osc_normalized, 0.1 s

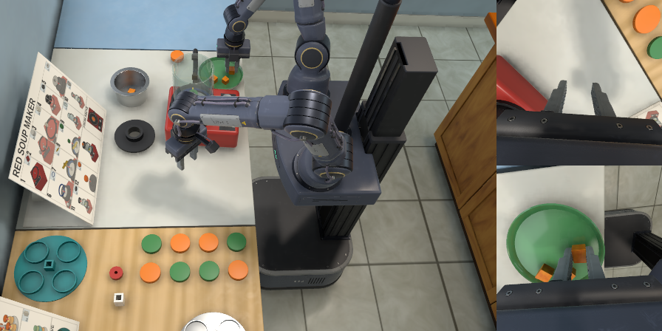R 307 -292 891, 0 0 -100, -100 1 0, 20. L 462 179 1013, 0 0 -100, 71 71 0, 38. Base. Camera 442 945 2168, -11 -54 -83, -99 6 9

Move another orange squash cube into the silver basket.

[0.069, 0.013, 0.072, 0.000, 0.000, -0.014, 1.00, -0.004, 0.001, 0.002, 0.000, 0.000, 0.000, 0.30, 0.000, 0.000, 0.000]
